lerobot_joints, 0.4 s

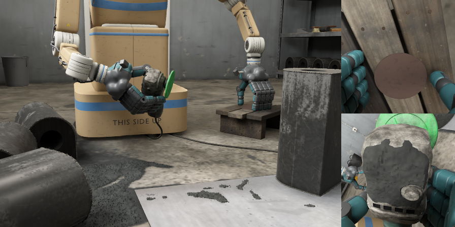R joints 32 9 81 79 -79 55, 538 13 242, 3 94 -34, 53 -30 -79, 58, tips 0 -41 179, 43 43 184, 14 43 184, -14 43 184, -43 43 184. L joints -20 60 103 55 -50 22, 241 544 136, 0 0 -100, -97 -26 0, 114, tips 0 71 180, 43 -69 183, 14 -69 183, -14 -69 183, -43 -69 183. Torso joints 14. Camera 1699 -267 408, -94 27 -20, 27 96 1
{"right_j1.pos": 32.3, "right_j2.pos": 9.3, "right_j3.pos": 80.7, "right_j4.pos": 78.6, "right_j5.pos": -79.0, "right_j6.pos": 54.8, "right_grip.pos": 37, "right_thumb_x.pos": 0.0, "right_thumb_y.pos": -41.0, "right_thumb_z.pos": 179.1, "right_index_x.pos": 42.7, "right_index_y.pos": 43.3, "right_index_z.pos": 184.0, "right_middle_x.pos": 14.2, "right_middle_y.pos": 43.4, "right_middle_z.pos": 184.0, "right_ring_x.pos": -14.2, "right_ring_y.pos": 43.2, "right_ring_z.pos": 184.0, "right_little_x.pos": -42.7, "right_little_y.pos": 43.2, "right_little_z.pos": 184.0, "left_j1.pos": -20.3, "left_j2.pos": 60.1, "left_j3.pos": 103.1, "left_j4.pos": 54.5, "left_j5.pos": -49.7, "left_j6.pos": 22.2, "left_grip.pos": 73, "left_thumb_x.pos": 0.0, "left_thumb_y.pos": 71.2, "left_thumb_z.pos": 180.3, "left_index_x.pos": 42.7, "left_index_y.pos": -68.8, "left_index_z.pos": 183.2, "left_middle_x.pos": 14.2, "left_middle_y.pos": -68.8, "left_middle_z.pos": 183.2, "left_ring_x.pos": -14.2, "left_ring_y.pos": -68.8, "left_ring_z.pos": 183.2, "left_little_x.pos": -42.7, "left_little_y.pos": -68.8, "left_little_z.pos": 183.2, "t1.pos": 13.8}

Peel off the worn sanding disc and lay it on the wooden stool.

{"right_j1.pos": 30.2, "right_j2.pos": 6.2, "right_j3.pos": 78.4, "right_j4.pos": 66.7, "right_j5.pos": -67.3, "right_j6.pos": 52.8, "right_grip.pos": 27, "right_thumb_x.pos": 0.0, "right_thumb_y.pos": -20.6, "right_thumb_z.pos": 174.3, "right_index_x.pos": 42.7, "right_index_y.pos": 29.0, "right_index_z.pos": 181.8, "right_middle_x.pos": 14.2, "right_middle_y.pos": 28.4, "right_middle_z.pos": 181.4, "right_ring_x.pos": -14.2, "right_ring_y.pos": 30.1, "right_ring_z.pos": 181.6, "right_little_x.pos": -42.7, "right_little_y.pos": 30.1, "right_little_z.pos": 181.6, "left_j1.pos": -26.5, "left_j2.pos": 68.2, "left_j3.pos": 108.8, "left_j4.pos": 54.7, "left_j5.pos": -43.8, "left_j6.pos": 30.1, "left_grip.pos": 72, "left_thumb_x.pos": 0.0, "left_thumb_y.pos": 71.0, "left_thumb_z.pos": 180.2, "left_index_x.pos": 42.7, "left_index_y.pos": -68.0, "left_index_z.pos": 183.3, "left_middle_x.pos": 14.2, "left_middle_y.pos": -67.9, "left_middle_z.pos": 183.0, "left_ring_x.pos": -14.2, "left_ring_y.pos": -67.9, "left_ring_z.pos": 183.0, "left_little_x.pos": -42.7, "left_little_y.pos": -67.9, "left_little_z.pos": 183.0, "t1.pos": 14.2}
